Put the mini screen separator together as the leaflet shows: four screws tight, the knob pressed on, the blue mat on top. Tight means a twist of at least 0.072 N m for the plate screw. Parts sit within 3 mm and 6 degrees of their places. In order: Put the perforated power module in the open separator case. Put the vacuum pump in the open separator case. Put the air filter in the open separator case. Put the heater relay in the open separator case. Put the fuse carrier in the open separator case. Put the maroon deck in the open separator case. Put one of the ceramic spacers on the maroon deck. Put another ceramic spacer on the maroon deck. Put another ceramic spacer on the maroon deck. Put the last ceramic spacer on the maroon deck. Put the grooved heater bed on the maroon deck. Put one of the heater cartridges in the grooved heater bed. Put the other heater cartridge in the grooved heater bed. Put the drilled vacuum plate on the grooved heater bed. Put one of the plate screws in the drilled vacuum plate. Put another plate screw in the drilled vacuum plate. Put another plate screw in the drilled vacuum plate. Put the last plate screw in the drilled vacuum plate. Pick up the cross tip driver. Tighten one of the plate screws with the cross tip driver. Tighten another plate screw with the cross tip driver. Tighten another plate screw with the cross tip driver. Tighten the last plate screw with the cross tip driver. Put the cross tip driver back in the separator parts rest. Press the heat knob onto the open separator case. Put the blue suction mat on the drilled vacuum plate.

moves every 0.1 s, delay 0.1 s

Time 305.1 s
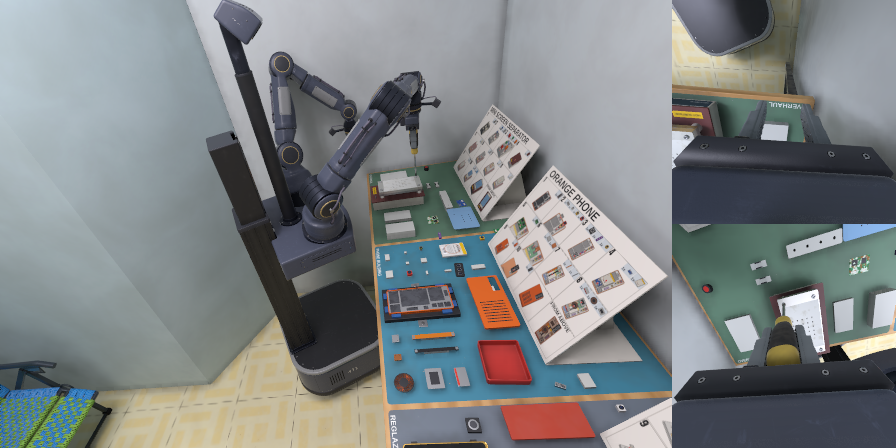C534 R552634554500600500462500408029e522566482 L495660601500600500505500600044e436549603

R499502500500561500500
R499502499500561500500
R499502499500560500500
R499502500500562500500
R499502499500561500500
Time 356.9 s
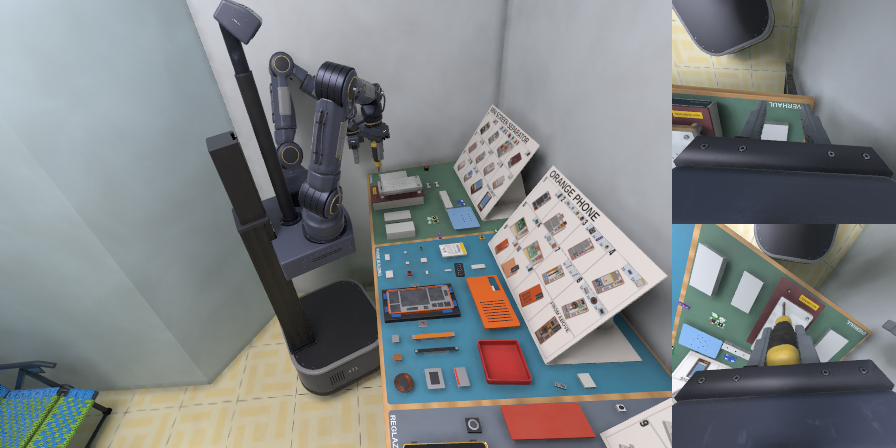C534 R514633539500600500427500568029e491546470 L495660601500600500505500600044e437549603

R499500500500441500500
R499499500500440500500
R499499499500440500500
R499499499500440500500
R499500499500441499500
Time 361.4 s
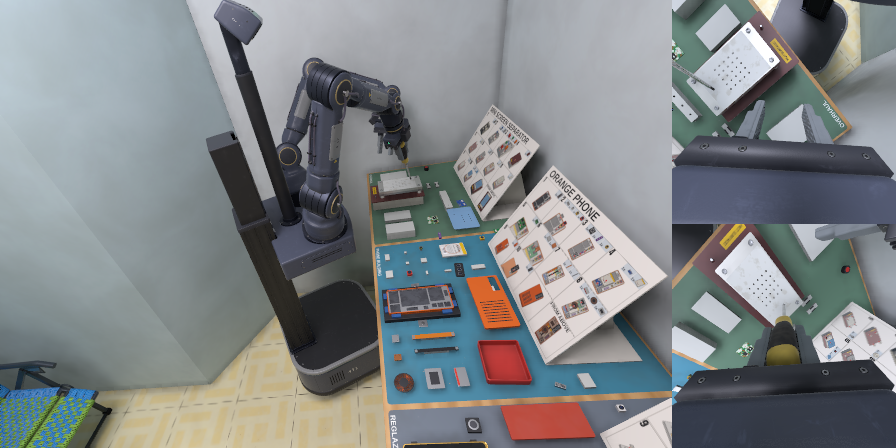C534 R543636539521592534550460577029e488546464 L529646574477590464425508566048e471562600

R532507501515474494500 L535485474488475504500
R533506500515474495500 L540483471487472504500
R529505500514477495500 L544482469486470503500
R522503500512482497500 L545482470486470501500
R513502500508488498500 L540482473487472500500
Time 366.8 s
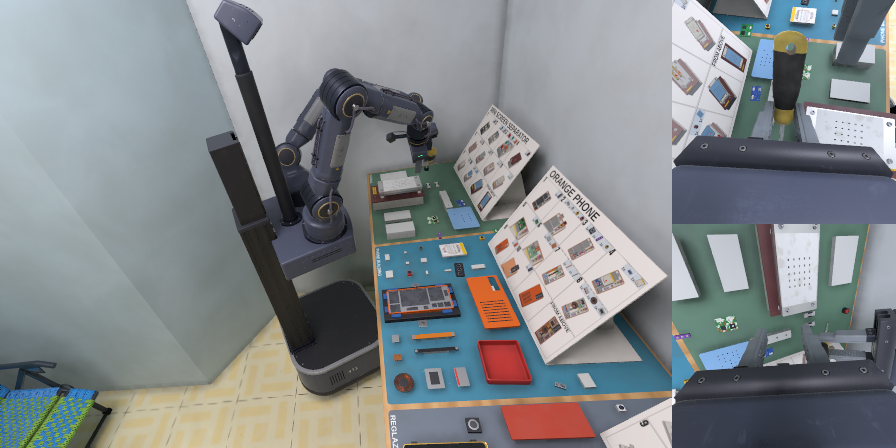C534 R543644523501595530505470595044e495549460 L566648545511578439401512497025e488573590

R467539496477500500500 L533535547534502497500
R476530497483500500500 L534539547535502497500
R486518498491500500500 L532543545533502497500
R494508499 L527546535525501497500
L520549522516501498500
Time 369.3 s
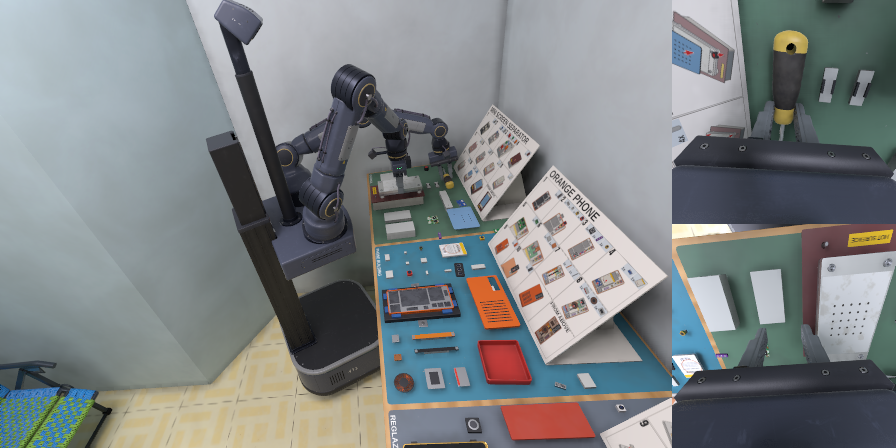C534 R531660522500600500505500600044e500550471 L588686571516599498402516510025e506599572

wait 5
R499499500500500500540 L498499500500500500516
R499499500500500500540
R499499500500500500540
R499500500500500500540
R499500500500500500540
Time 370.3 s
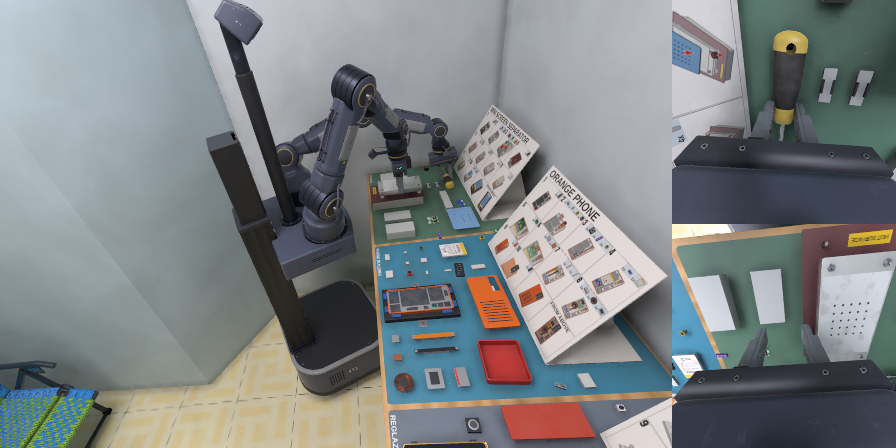C534 R531660522500600500505500600054e500550471 L588686571516599498402516510036e506598572

R499500500500500500536
R499499500
hold
hold
hold
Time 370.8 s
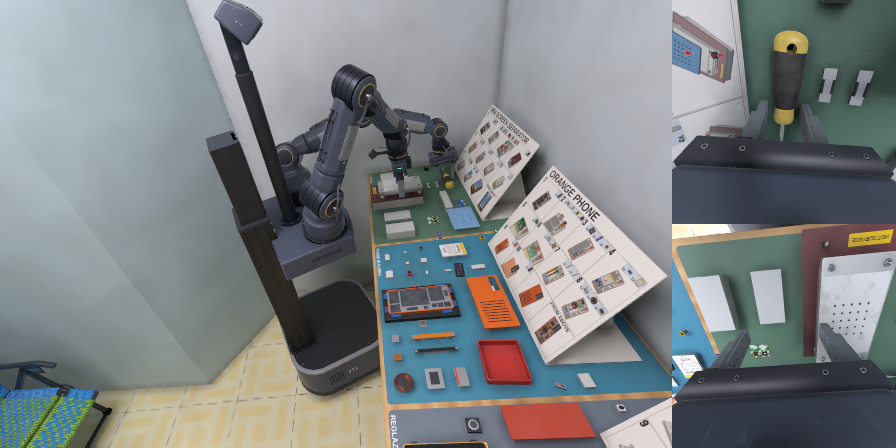C534 R531660522500600500505500600097e500550471 L588686571516599498402516510041e506598572

R501500499500498499500 L499497500
R505501497500494499500 L498491500
R513504493500488500500 L496481501
R523507487500479500500 L493470502500501500500
R531509482500471500500 L491467506500504500500
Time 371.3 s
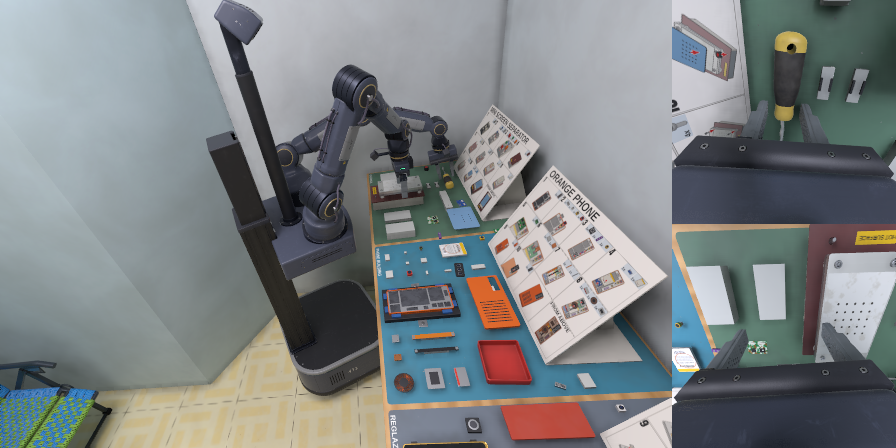C534 R535661520500600500493500600097e503551470 L587681572516599498402516510041e504593572

R538511479500465500500 L489473514501509502500
R541512478500462500500 L485484527501517504500
R542512477500461500500 L480493541502526506500
R541511478500462499500 L476499550503531508500
R541512478500462499500 L476501550503532508500
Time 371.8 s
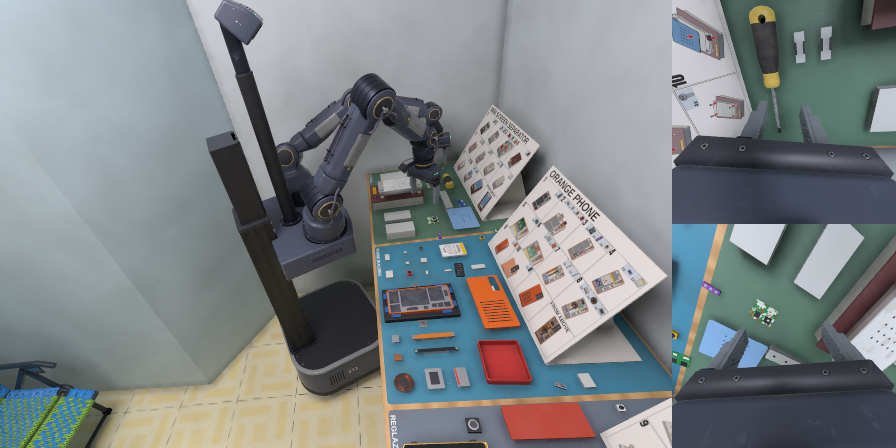C534 R555668509499600501435499576097e514559464 L580672585509600497408509538041e500588583

R542513477500461499500 L480505543503528506500
R542513477500461499500 L486510529502519504500
R539514478500463499500 L492514515502510502500
R532515483500470499500 L497512505
R523515487500478499500 L498508502500501500500
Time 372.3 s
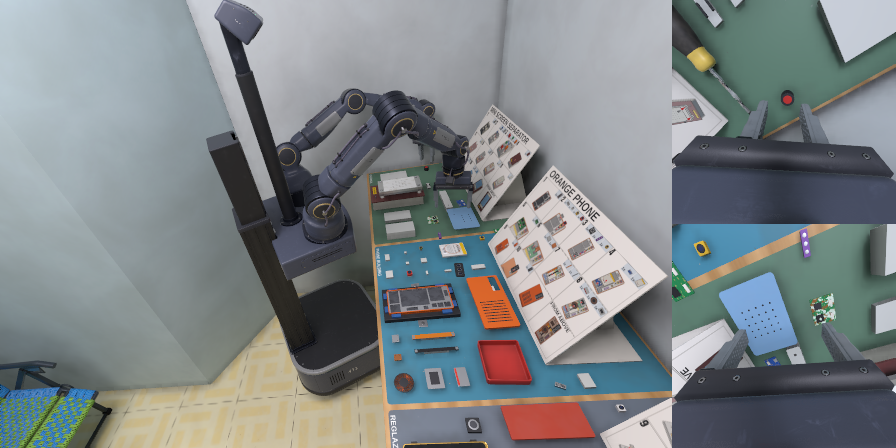C534 R574674498499600501403499526097e524569459 L573676600500600500427501568041e500591590

R511510494500489499500 L498504501
R503505498 L498501501500500500500
hold
R499499500500500500500
hold
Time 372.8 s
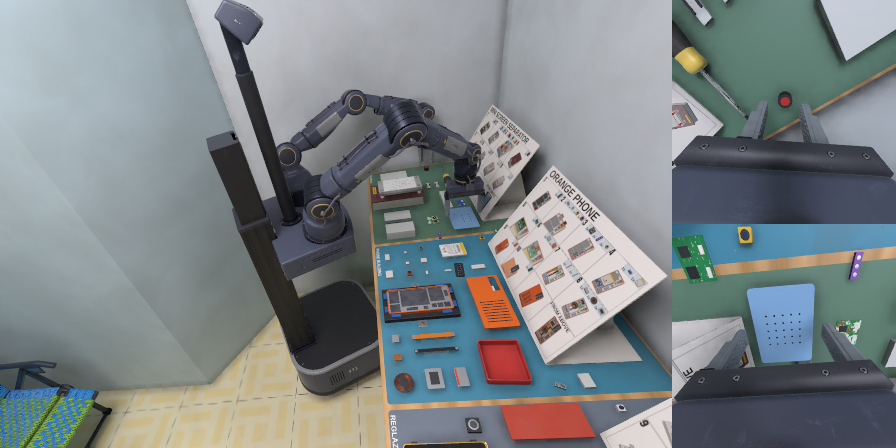C534 R580679494499600501400499505097e528575457 L573678601500600500427500569041e500592590

L499499500
L499500500500500500495
L499502500
L498506501
L498510501
L498514501
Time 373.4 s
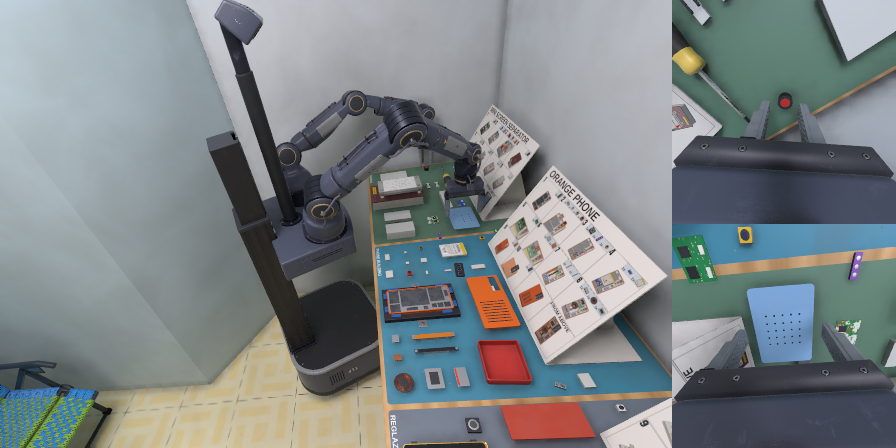C534 R580679494499600501400499505097e528575457 L573681601500600500427500569036e500593590

L499515501
L499513501
L499509500
L498505500
hold
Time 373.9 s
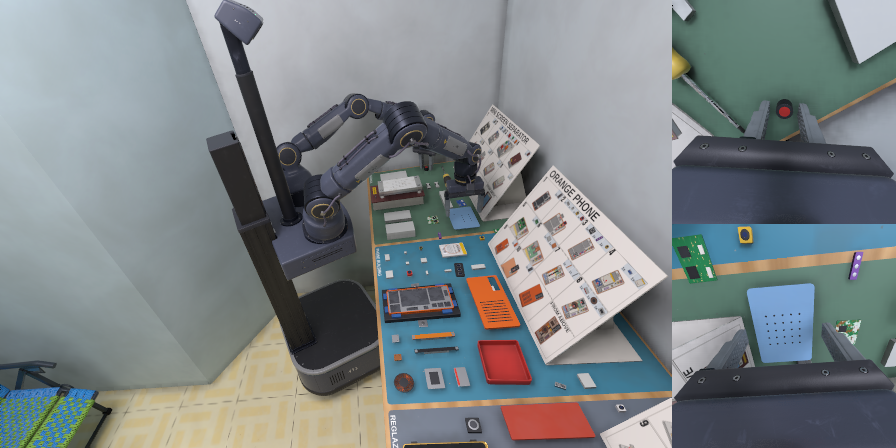C534 R580679494499600501400499505097e528575457 L573687601500600500427500569036e502596591

hold
L499499500
hold
L499499500500500500464
hold
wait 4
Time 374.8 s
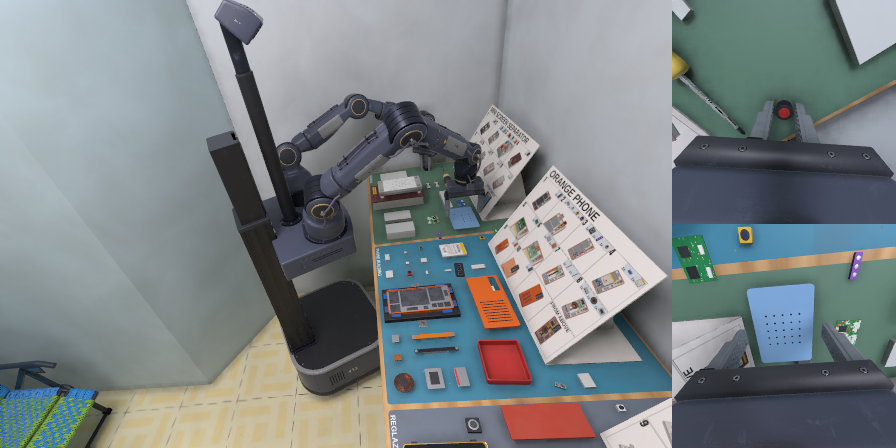C534 R580679494499600501400499505097e528575457 L573687601500600500427500569021e502596591

hold
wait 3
L499492500
L499483500
L499468500
L498457500
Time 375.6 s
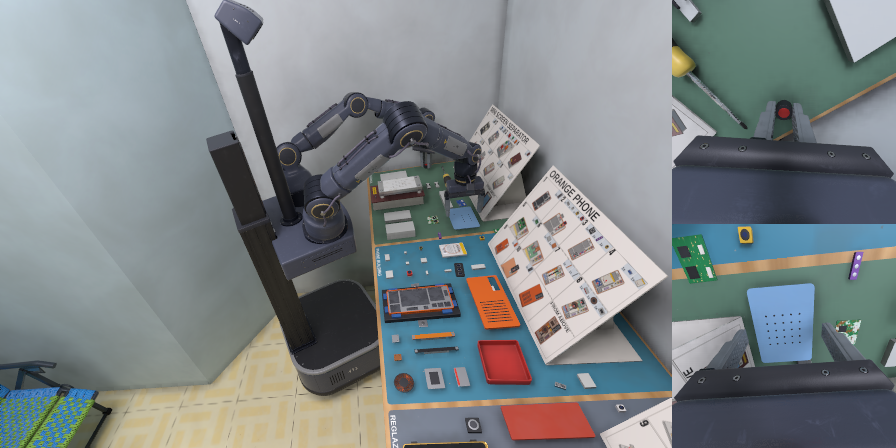C534 R580679494499600501400499505097e528575457 L573681601500600500427500569021e500593590

L497449498
L494451496500502500500
L487465488500505500500
L477481479500508500500
L466492467500513500500
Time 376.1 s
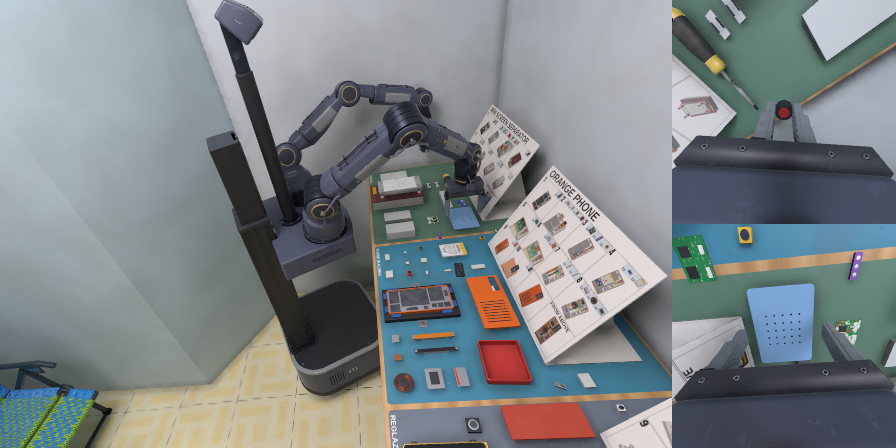C534 R580679494499600501400499505097e528575457 L570662598500600500430500572021e495582589

L458497460500516500500
L454499456500517501500
L454499456500517501500
L454499456499518501500
L454499456499517500500
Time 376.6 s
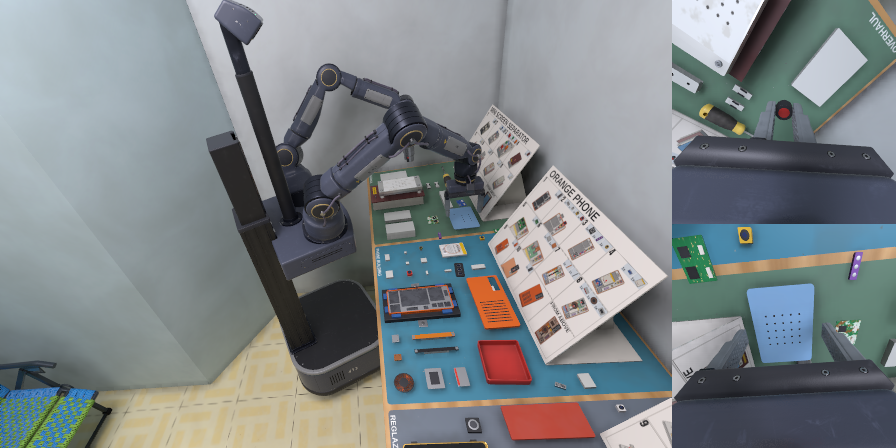C534 R580679494499600501400499505097e528575457 L548660577501600500454500589021e481564584

L454500455500517500500
L455500456500517500500
L455499456500518501500
L454499457500518501500
L454500456500517501500
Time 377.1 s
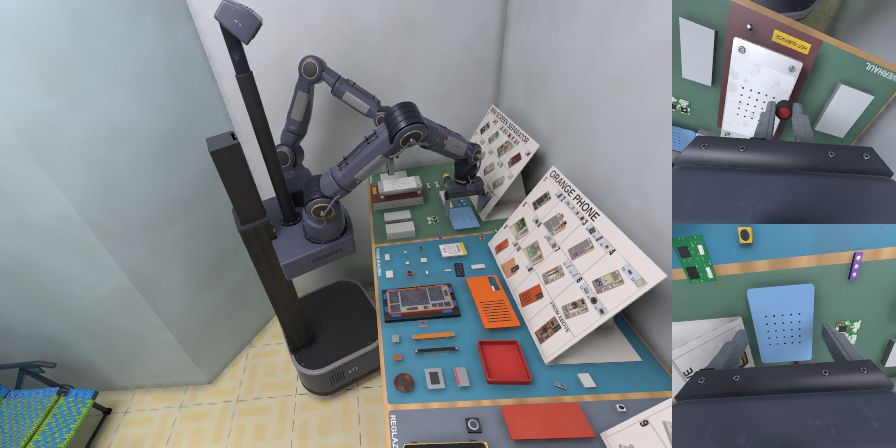C534 R580679494499600501400499505097e528575457 L522660552500600500487500599021e466552578

L458501460499515500500
L469506470499512500500
L480511482500508500500
L491513493
L496510497
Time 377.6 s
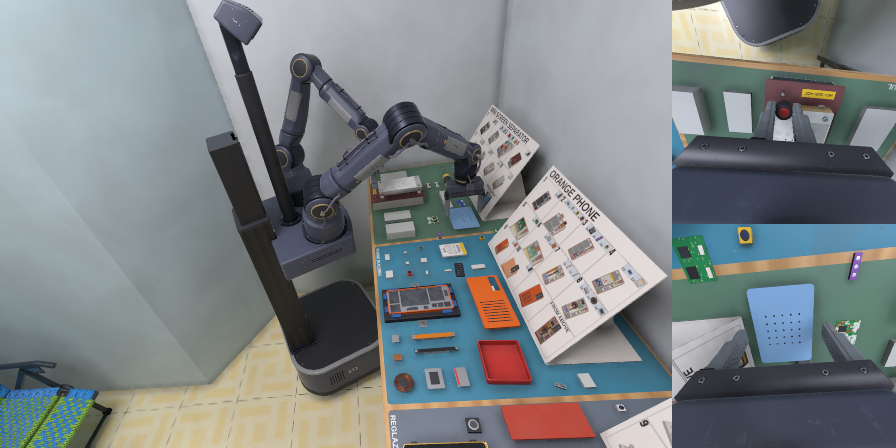C534 R580679494499600501400499505097e528575457 L508664539500600500505500600021e463550574

L498505500499500500500
hold
hold
hold
L499502500
L499506500
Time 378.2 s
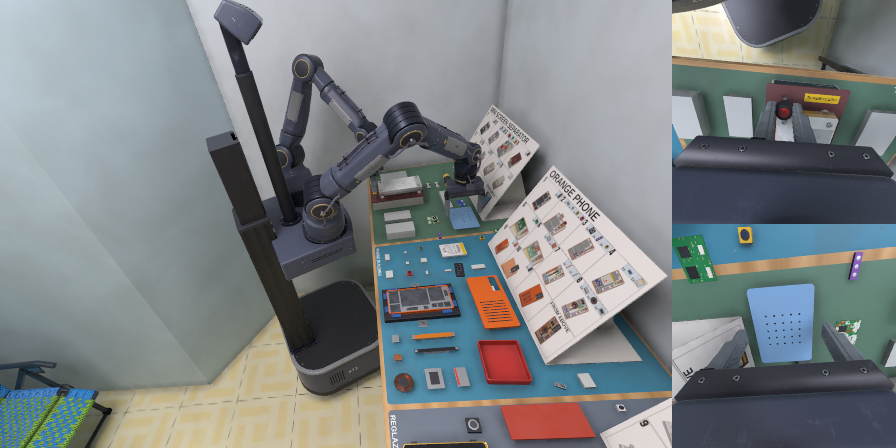C534 R580679494499600501400499505097e528575457 L508666539500600499505501600021e465551573

L499510501
L499512502
L499511501
L499508501
L499504500500501500500
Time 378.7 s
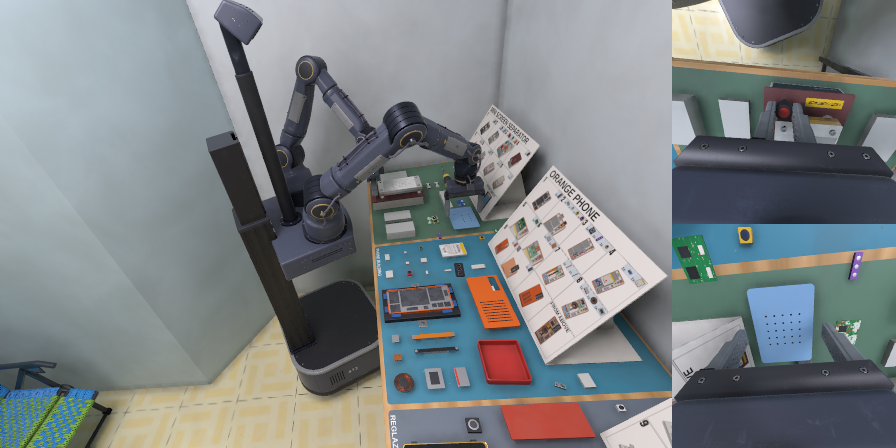C534 R580679494499600501400499505097e528575457 L508671539500600499505501600021e468553571

hold
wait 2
L499500501
L499502501
L499504501
L498504500
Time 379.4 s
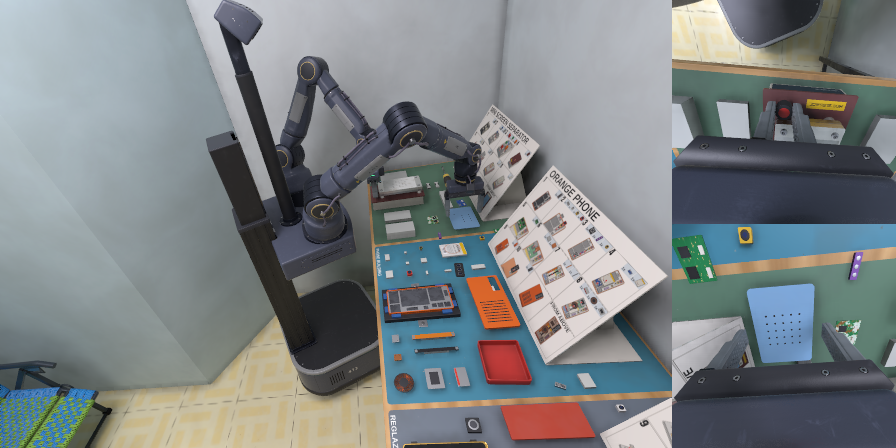C534 R580679494499600501400499505097e528575457 L508673539500600500506500600021e469553571

L499504500
L499504500
L499503500
hold
hold
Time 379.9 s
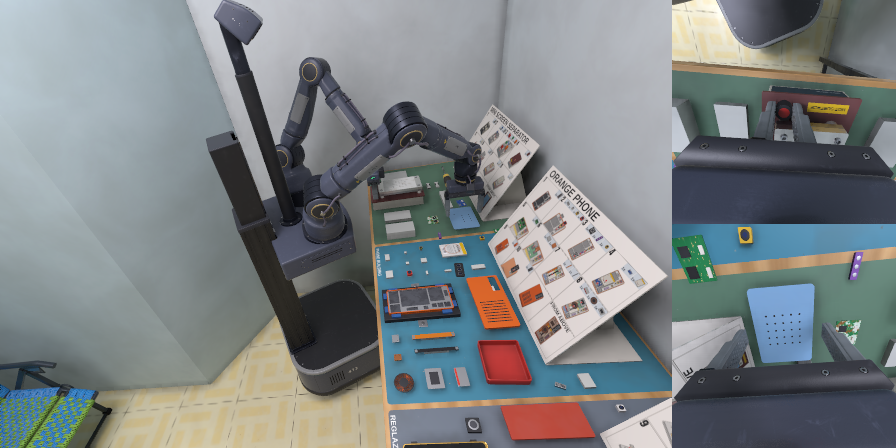C534 R580679494499600501400499505097e528575457 L508675539500600500506500600021e470554570

L499501500
L499503500
L499504500
L499505500
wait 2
L499502500
L499499500
L499498500
hold
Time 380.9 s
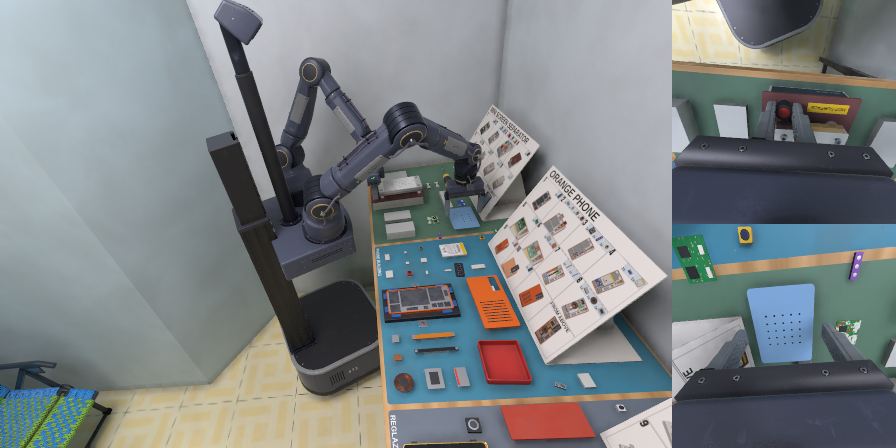C534 R581679494499600501400499505097e528575457 L508674539500600500506500600021e470554570

hold
hold
L499501500
L499504500
L499505500
L499507500
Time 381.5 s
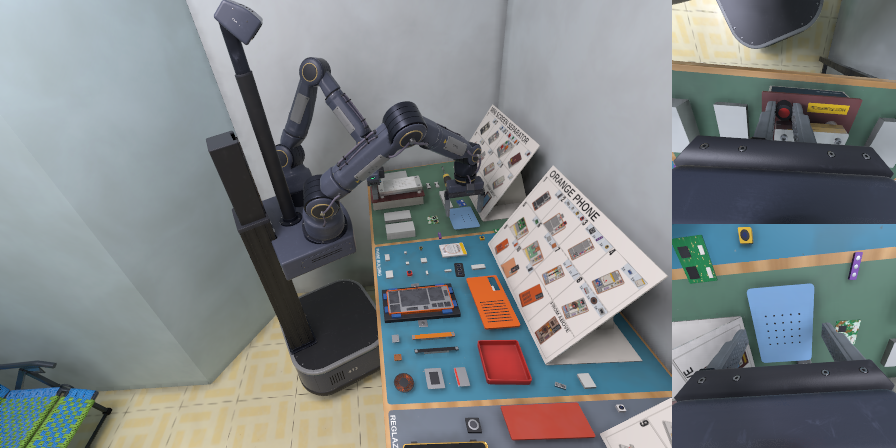C534 R580679494499600501400499505097e528575457 L508675539500600500506500600021e471554570

hold
L499507500
L499506500500500500500
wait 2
L499502500
L499499500
L499498500
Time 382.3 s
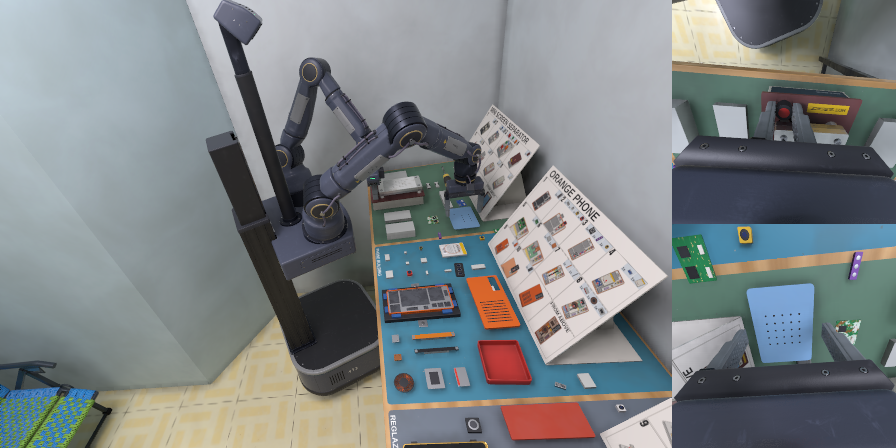C534 R580679494499600501400499505097e528575457 L508675539500600500506500600021e471554570

hold
hold
hold
L499499500
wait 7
L499499500500500500511
hold
hold
hold
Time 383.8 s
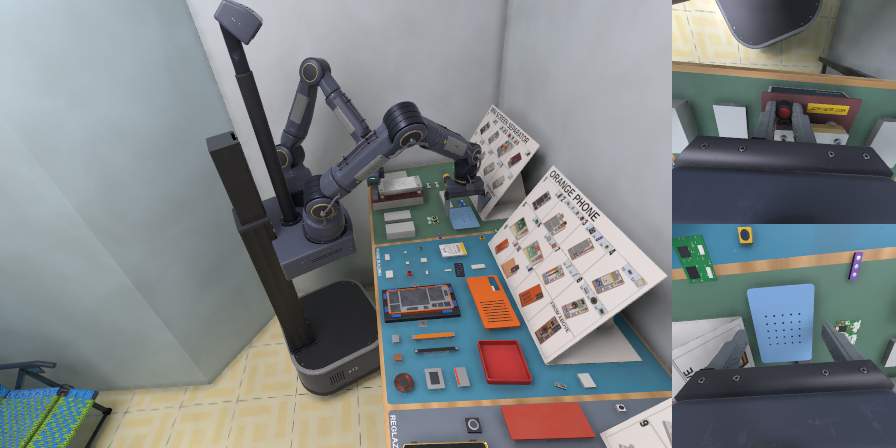C534 R580679494499600501400499505097e528575457 L508675539500600500506500600022e471554570

hold
R499501502 L499495501
R499504503 L499487501
R499508505 L498477502
R499513505 L497469504
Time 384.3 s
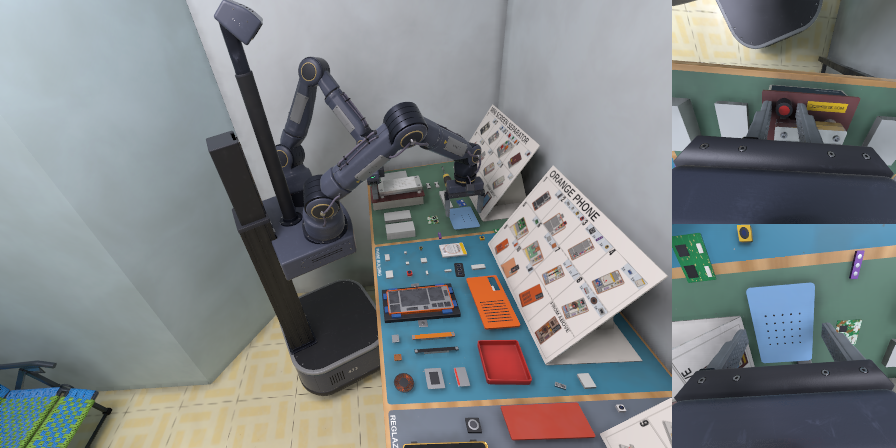C534 R581680495499600501400499505097e529576458 L508671539500600500506500600032e467552572

R499514505499501500500 L493470513
R499511502 L488480526
R499506501 L482490541500499500500
L477495553
L475497556
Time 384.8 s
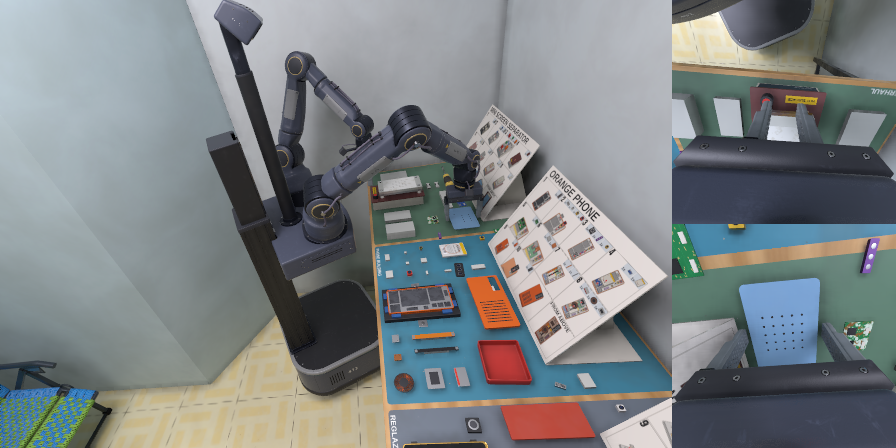C534 R581686496499600500400499506097e531578460 L503661552500600500505500600032e453547584

L476498552
L481499542
L487499529
L493499515
L497499506
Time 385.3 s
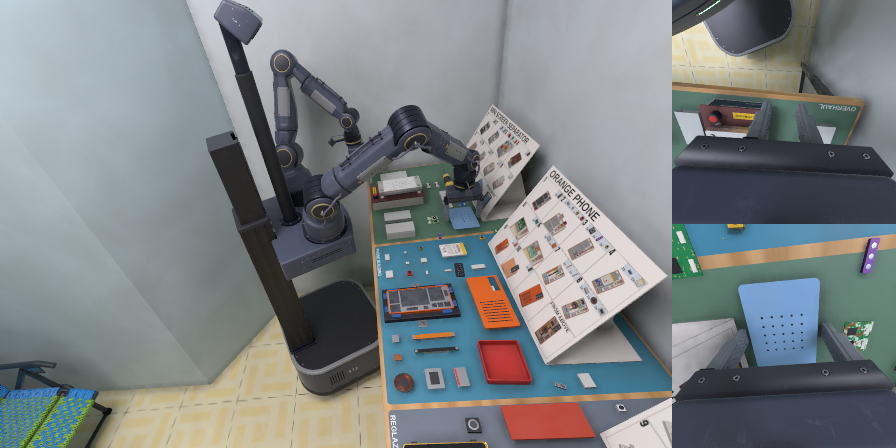C534 R581686496499600500400499506097e531578460 L494660574500600500505500600032e441546592

hold
hold
R499499500500500499460
R499499500500500499460
R499499500500500500460
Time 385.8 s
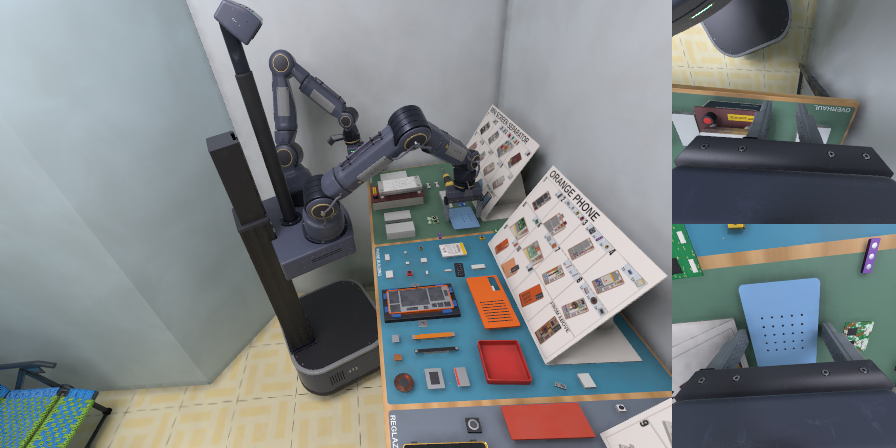C534 R581686496500600500400500506097e531578460 L494660574500600500505500600032e441546592

hold
R499499500500500500460
R499499500500500500490
R499499500500500500490
R500499500500500500490
hold
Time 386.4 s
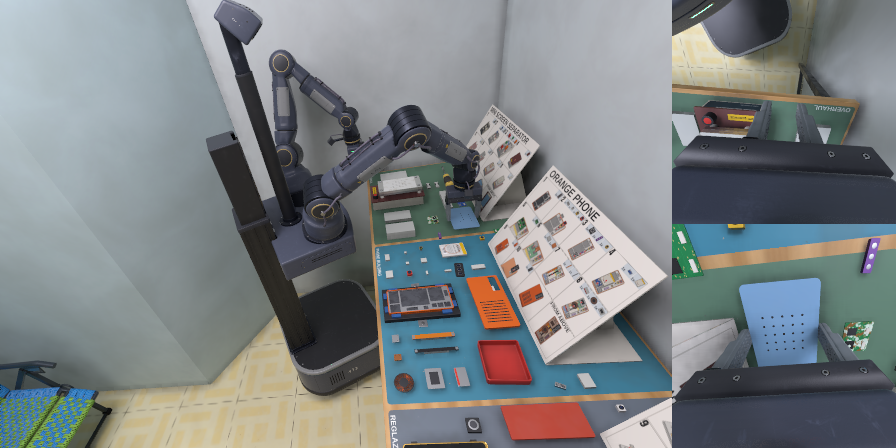C534 R581686496500600500400500506087e531578460 L494660574500600500505500600032e441546592

hold
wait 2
R499493500
R499484500
R499469501
R497457502500501500500
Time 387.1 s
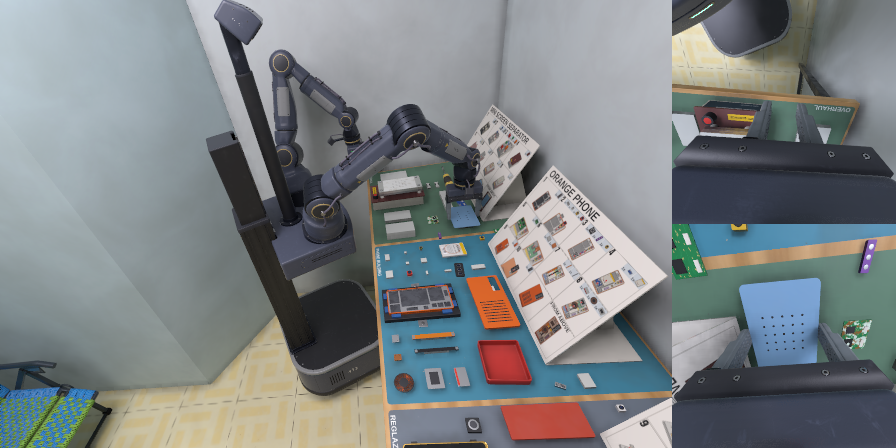C534 R581681496500600500400500506087e529575459 L494660574500600500505500600032e441546592

R493454506500505500500
R487458512500511500500
R477470522500520500500
R469482531500528500500
R463493537500533500500
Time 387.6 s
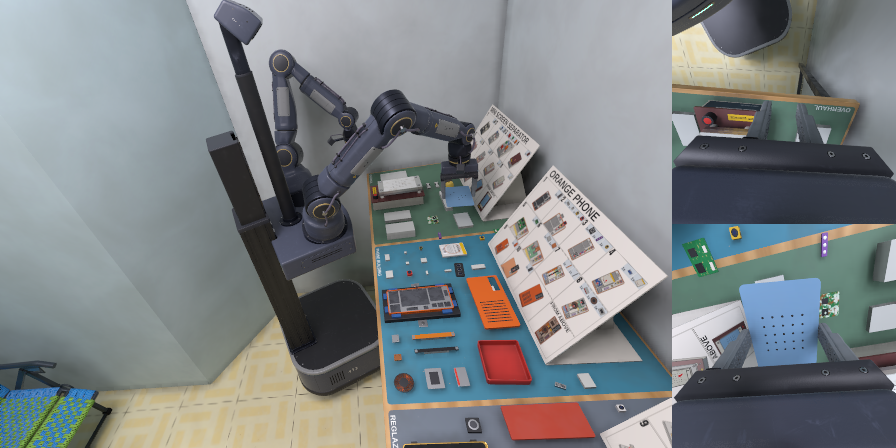C534 R574662503500600500404500527087e520564462 L494660574500600500505500600032e441546592

R459497542501537500500
R456499543500539500500
R457499542500539500500
R457499542500539501500
R458499542501539501500
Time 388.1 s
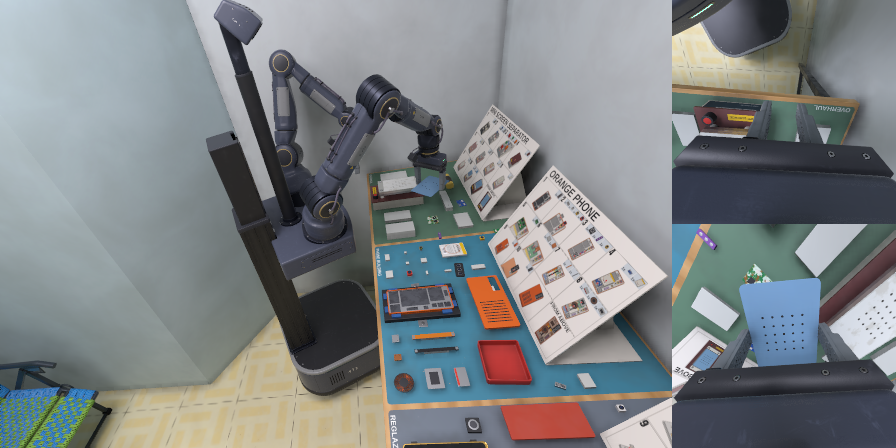C534 R554661525500600500441501581087e513558476 L494660575500600500505500600032e441546592

R458500542501538500500
R459502541500537500500e488496530
R466506534500531500500
R477509523500522500500
R487509511501512500500
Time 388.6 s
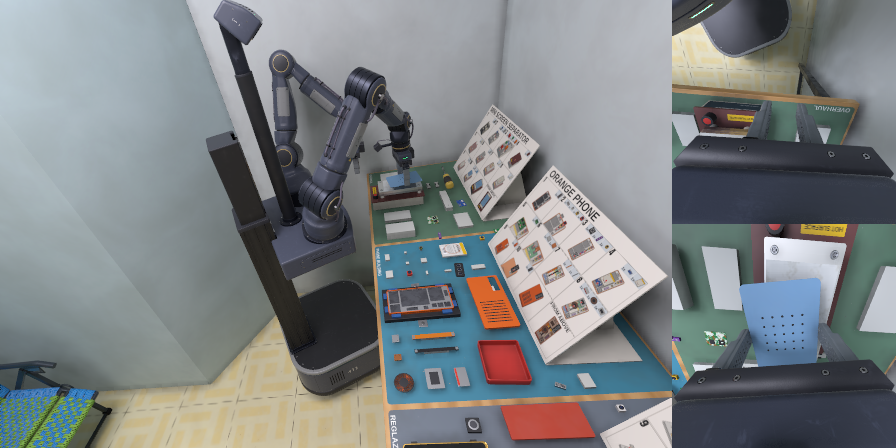C534 R535663545500600500498500600087e508556491 L494660575500600500505500600032e441546592

R494506504
R498503500501501500500
hold
R500499499
hold
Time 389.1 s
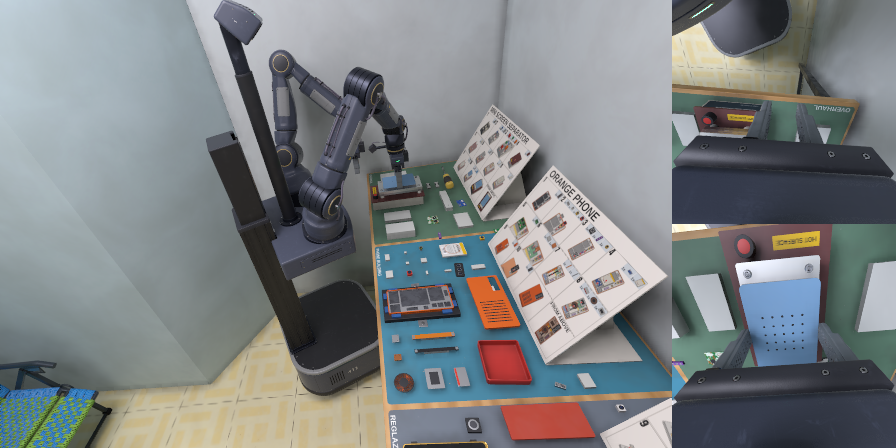C534 R533666547500600500505500600087e508556492 L494660575500600500505500600032e441546592

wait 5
R500501499
R500503499499500500500
R500505499
R499504500
hold
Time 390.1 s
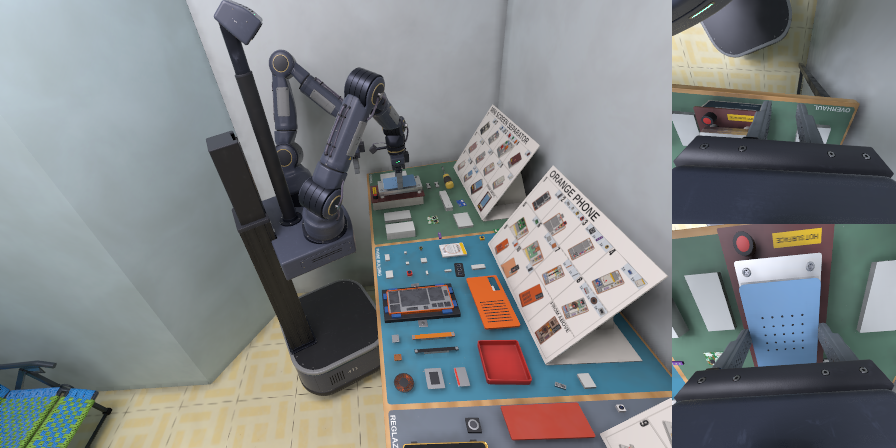C534 R533667547500600499505501600087e508557493 L494660575500600500505500600032e441546592

R499501499
hold
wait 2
R499501500
R499502500
R500502499
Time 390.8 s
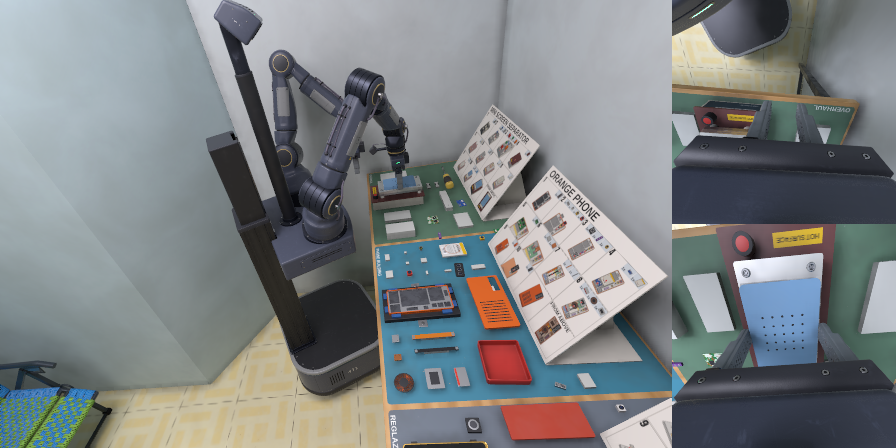C534 R533668547500600500505500600087e509558494 L494660575500600500505500600032e441546592

hold
R499499499
hold
hold
hold
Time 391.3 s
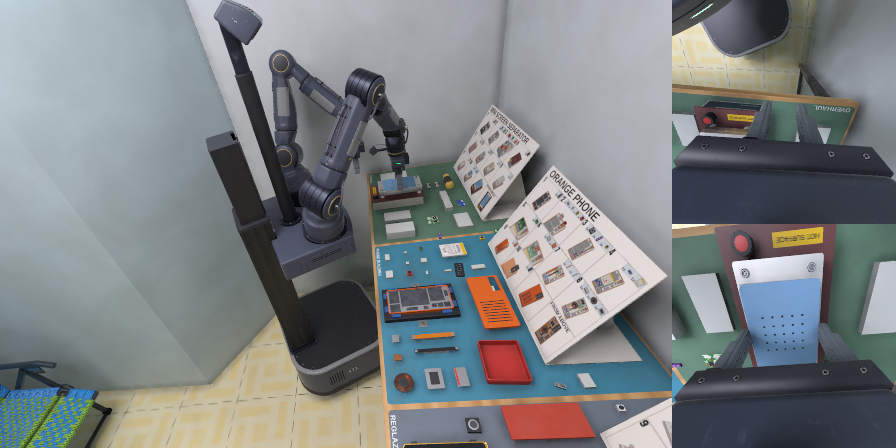C534 R533668547500600499505501600087e509558494 L494660575500600500505500600032e441546592

hold
hold
R500500500500500500511
hold
hold
R499499499
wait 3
R500496499
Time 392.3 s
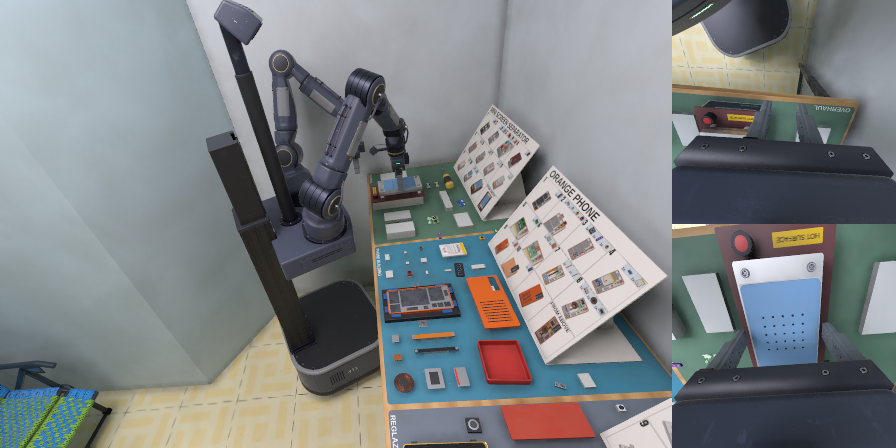C534 R533668547500600499505501600098e509558494 L494660575500600500505500600032e441546592

R500492498
R501486492
R503483484
R507484469
R511488454
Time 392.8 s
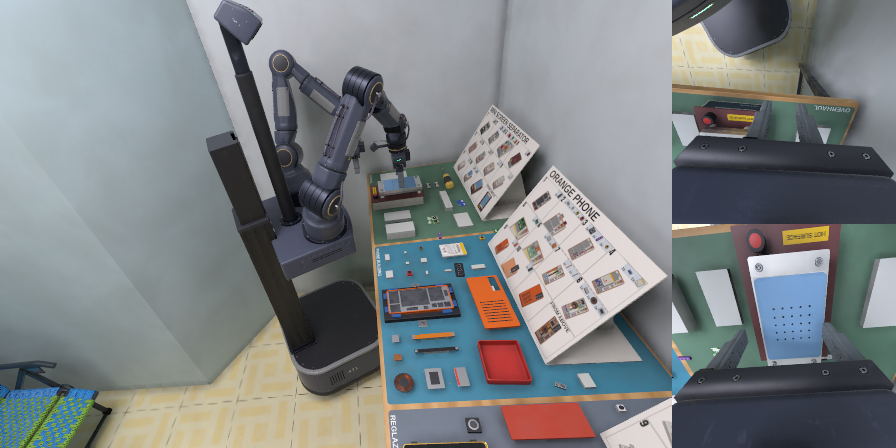C534 R535662540500600500505500600098e506554486 L494660575500600500505500600032e441546592

R513493445
R514495441
R514496440500500500500
R514496440
R515496440
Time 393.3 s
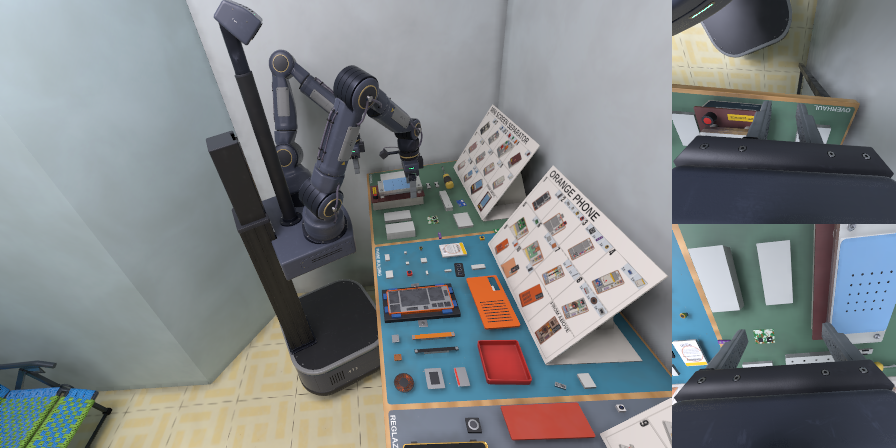C534 R541660514500600500505500600098e502551471 L494660574500600500505500600032e441546592

R515496441
R513497444
R511497450
R508497462
R505498476
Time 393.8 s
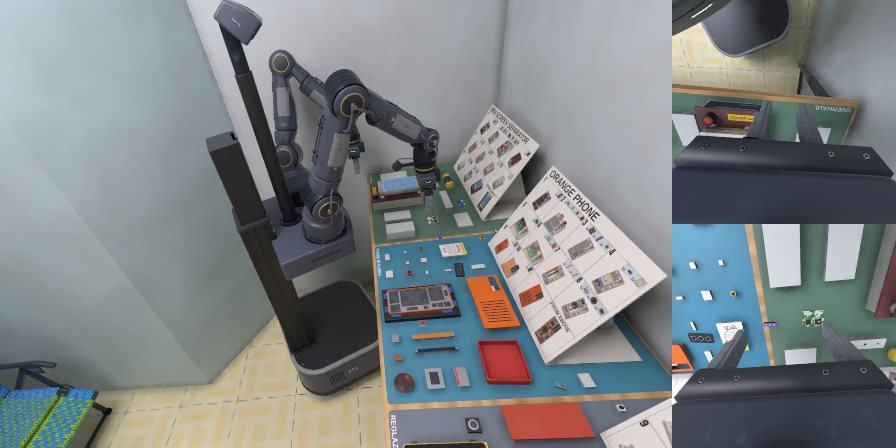C534 R548658484500600500505500600098e494549456 L494660574500600500505500600032e441546592

R503499488
R501499496
hold
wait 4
R499500501
hold
